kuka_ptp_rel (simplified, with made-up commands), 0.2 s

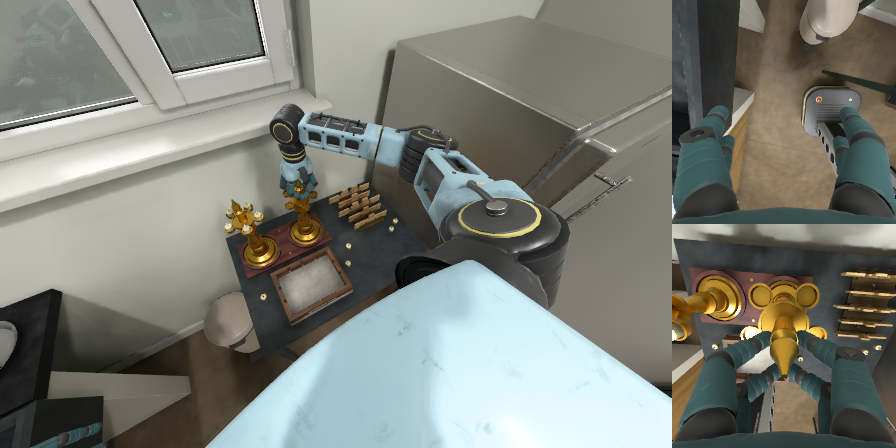R joints 60 49 -62 86 70 -93 131, 524 -292 260, 1 0 -100, -16 -99 0, 20, tips 18 -18 131, 19 18 131, -19 6 127, -19 -5 127. L joints -26 65 12 121 63 -89 113, 338 394 210, 0 0 -100, 0 -100 0, 112, tips 19 66 131, 19 -66 131, -19 -66 131, -19 66 131. Torso joints 835. Base. Head -43 55. Camera 106 -48 764, 42 -39 -82, -68 -73 0

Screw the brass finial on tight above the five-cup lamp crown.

R: PTP_REL {A1 -0.51, A2 -0.01, A3 0.63, A4 0.36, A5 -0.29, A6 0.15, A7 4.38}
R: GRIP(4.8)
L: PTP_REL {A1 -0.06, A2 -0.02, A3 0.06, A4 0.02, A5 -0.01, A6 0.00, A7 -0.01}
